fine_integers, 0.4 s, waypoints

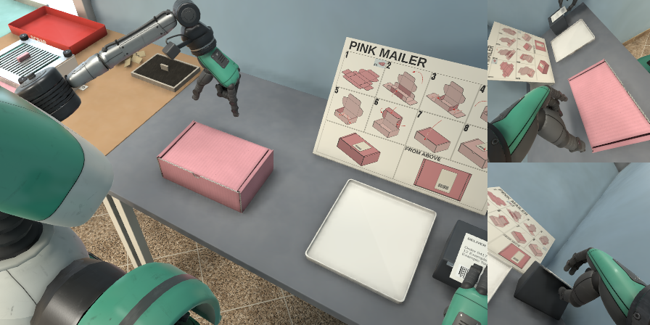R 496 -531 83, 89 -16 -43, 43 -1 90, 33, tips 15 23 124, 23 71 125, 6 71 125, -10 40 66, -21 39 60. L 606 100 171, -6 24 -97, -19 95 25, 62, tips 15 6 124, 15 -99 126, 7 -43 74, -10 -40 66, -21 -39 60. Base. Camera -6 -403 783, 57 40 -72, 54 -84 -5
49627,-53143,8320,15774,14131,8289,3314,1523,2276,12409,2338,7099,12523,648,7080,12513,-969,4035,6626,-2091,3924,5990,60559,10048,17137,3126,-30698,-3896,6228,1517,595,12433,1463,-9930,12569,657,-4336,7373,-951,-4036,6608,-2137,-3884,5972,0,0,0

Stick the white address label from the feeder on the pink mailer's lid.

49591,-53210,8313,15819,14138,8222,2281,1526,2678,12408,2337,6503,12523,647,6336,12513,-966,4045,6541,-2144,3925,6027,60560,10019,17147,3124,-30692,-3945,6280,1445,558,12495,1458,-9925,12573,658,-4337,7383,-952,-4036,6615,-2099,-3891,5910,-35,-74,0
